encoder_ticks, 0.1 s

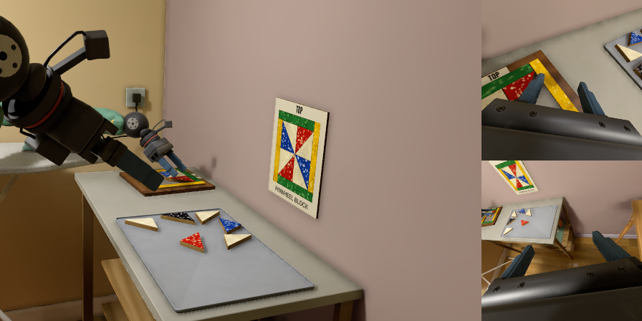R joints -6 76 65 124 -75 93 17, 465 -568 372, 74 32 -60, 31 -94 -12, 110. L joints 102 67 -103 96 -70 40 -21, 893 412 68, 57 -51 -65, -67 -74 -1, 64. Torso joints 467. Base. Camera 311 -1188 540, 44 87 -24, 90 -44 7
1984,2912,2785,3456,1191,3107,2243,110,3209,2808,882,3140,1252,2503,1808,64,467,0,0,2048

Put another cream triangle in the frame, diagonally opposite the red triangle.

1984,2911,2785,3456,1190,3107,2243,110,3228,2811,867,3214,1197,2488,1886,64,468,0,0,2048
